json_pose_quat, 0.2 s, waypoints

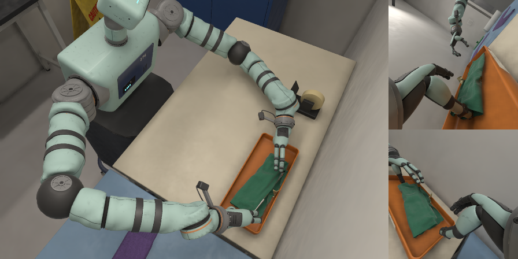R 654 -213 99, 1 39 -92, 92 35 16, 46, tips 13 11 104, 18 69 105, 3 69 105. L 676 13 48, 32 -55 -77, -20 76 -62, 81, tips 13 10 103, 18 -87 105, 3 -90 105. Base. Camera 654 -457 883, -28 44 -85, 85 52 -1
{"right": {"position": [0.654, -0.213, 0.099], "rotation": [0.106, -0.545, -0.814, -0.170], "gripper": 0.046, "thumb": [0.013, 0.011, 0.104], "index": [0.018, 0.069, 0.105], "middle": [0.003, 0.069, 0.105]}, "left": {"position": [0.676, 0.013, 0.048], "rotation": [0.121, -0.148, 0.930, -0.313], "gripper": 0.081, "thumb": [0.013, 0.010, 0.103], "index": [0.018, -0.087, 0.105], "middle": [0.003, -0.090, 0.105]}, "base": [0.000, 0.000, 0.000]}

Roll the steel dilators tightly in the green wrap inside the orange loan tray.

{"right": {"position": [0.655, -0.207, 0.099], "rotation": [0.103, -0.556, -0.812, -0.146], "gripper": 0.059, "thumb": [0.013, 0.003, 0.104], "index": [0.018, 0.075, 0.105], "middle": [0.003, 0.076, 0.105]}, "left": {"position": [0.679, 0.027, 0.058], "rotation": [0.120, -0.149, 0.931, -0.310], "thumb": [0.013, 0.010, 0.104], "index": [0.019, -0.089, 0.105]}}
